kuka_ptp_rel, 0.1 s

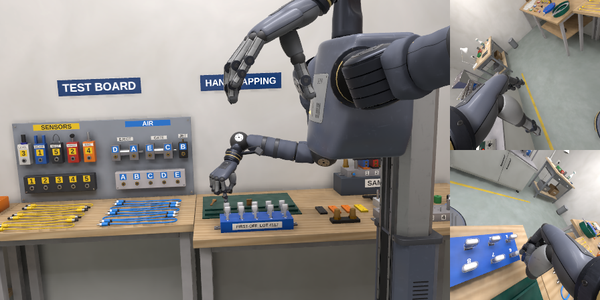R joints -23 32 32 108 74 -82 -63, 337 -411 93, 3 3 -100, 67 74 4, 0, tips 21 44 80, 17 47 124, 6 43 74, -10 40 66, -23 39 60. L joints 68 122 -29 139 112 -74 29, 291 366 485, 0 0 -100, -100 0 0, 96, tips 15 12 123, 21 -106 124, 4 -106 125, -13 -107 122, -28 -104 102. Torso joints 807. Base. Camera 390 985 505, -4 -99 -17, -100 5 -4

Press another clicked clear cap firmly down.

R: PTP_REL {A1 -0.07, A2 -0.02, A3 0.03, A4 0.31, A5 -0.03, A6 -0.05, A7 0.23}
L: PTP_REL {A1 0.10, A2 0.07, A3 -0.09, A4 0.00, A5 0.05, A6 0.01, A7 -0.09}
